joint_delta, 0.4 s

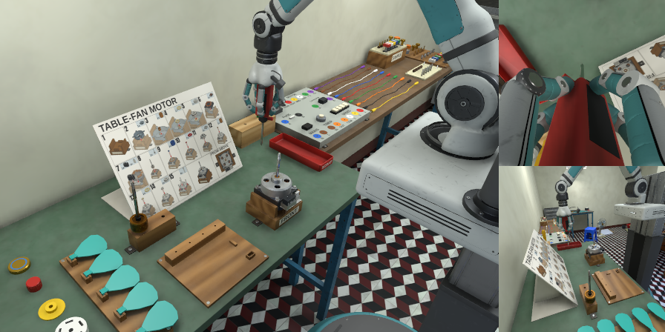R joints 1 32 102 0 46 -11, 596 -9 235, -1 0 -100, 98 17 -1, 41, tips 0 -27 147, 25 -8 146, 15 22 146, -18 25 146, -27 -8 146. Torso joints 798. Base. Camera -83 823 761, 54 -62 -57, -73 -68 4

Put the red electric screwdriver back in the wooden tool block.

R548617300499579553485t500531480i462514470m477467471r520465473l540506472 B500500500
